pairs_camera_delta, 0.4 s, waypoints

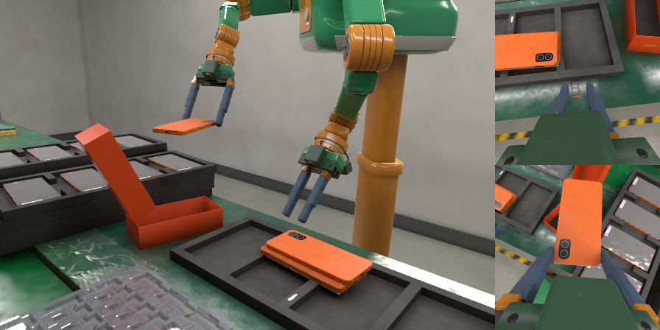R -104 -106 861, -23 93 -30, -93 -12 35, 75. L 95 95 734, -47 85 -23, -71 -22 67, 28. Camera 331, 1 -96 -27

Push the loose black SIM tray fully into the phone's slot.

R: position x=+0 y=-1 z=+0 rotation rx=-0.2 ry=+0.0 rz=+0.1 grip=-10 | L: position x=+4 y=+26 z=+6 rotation rx=+0.1 ry=-1.4 rz=-0.4
